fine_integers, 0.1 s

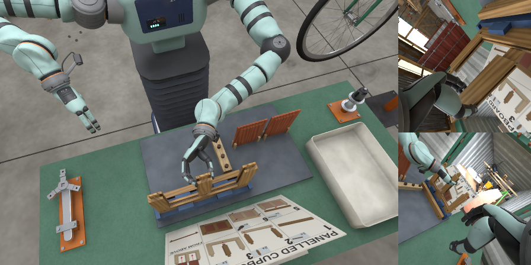R 416 -299 282, 18 6 -98, 92 34 19, 47, tips 12 10 105, 18 69 105, 4 69 105. L 652 -48 238, 100 9 1, -9 100 1, 31, tips 13 -17 104, 18 -60 105, 3 -61 105. Base. Camera 814 -98 832, -44 12 -89, 29 96 -2
41557,-29861,28163,17294,24717,2394,4683,1245,960,10453,1814,6900,10533,368,6906,10547,65243,-4796,23813,-685,15630,782,3066,1302,-1736,10440,1828,-6013,10512,320,-6111,10500,0,0,0

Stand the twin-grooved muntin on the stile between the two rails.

41566,-29848,28162,17262,24718,2393,4739,1250,966,10455,1817,6902,10531,371,6915,10547,65347,-4856,23590,-685,15620,774,1574,1592,-4777,9404,1729,-4015,9902,335,-5028,10177,-2,-5,-1
